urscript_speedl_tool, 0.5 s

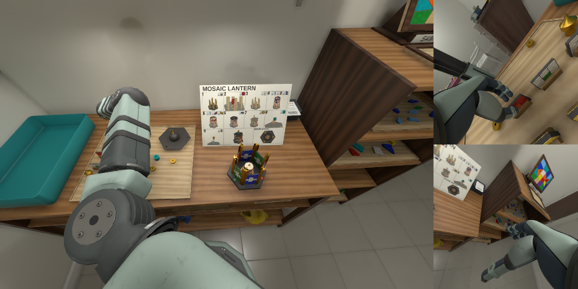R 403 262 82, 1 100 0, 55 -1 84, 81, tips 13 -10 103, 18 89 104, 3 90 105, -11 90 102. L -380 632 373, 1 100 0, -3 0 100, 19, tips 12 -24 104, 20 -55 105, 5 -55 105, -8 -34 55. Base. Head 33 53. Camera 684, 0 80 60, 100 0 0

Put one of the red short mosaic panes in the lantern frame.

speedl(in_tool([-0.001, 0.000, 0.000, 0.00, 0.00, 0.00]), a=5) # right
rq_move(0) # right
set_thumb([0.000, 0.000, 0.000]) # right
set_index([0.000, 0.000, 0.000]) # right
set_middle([0.000, 0.000, 0.000]) # right
set_ring([0.000, 0.000, 0.000]) # right
speedl(in_tool([0.000, 0.010, 0.017, -0.01, 0.00, 0.02]), a=5) # left
rq_move(223) # left
set_thumb([-0.001, -0.009, 0.000]) # left
set_index([-0.001, 0.011, 0.001]) # left
set_middle([0.000, 0.010, 0.000]) # left
set_ring([0.000, 0.000, 0.000]) # left
set_base([0.000, 0.000, 0.000])
set_head([0.00, 0.00])
